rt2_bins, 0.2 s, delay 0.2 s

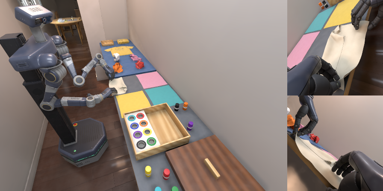R 417 -103 -2, 61 35 -71, 61 35 71, 38, tips 15 20 125, 21 73 125, 4 73 125, -12 74 122, -28 75 110. L 438 115 26, 0 0 -100, -71 71 0, 0, tips 16 -46 123, 20 -61 125, 4 -55 125, -12 -52 122, -27 -54 109. Base. Camera 334 -1105 750, 28 73 -63, 93 -36 -1

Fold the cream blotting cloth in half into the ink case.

0 127 127 130 128 128 128 185 128 130 128 128 125 128 128 125 128 128 126 128 128 126 128 128 128 128 128 128 128 254 128 128 128 128 128 128 128 128 128 128 128 128 128 128 128 128 128 128
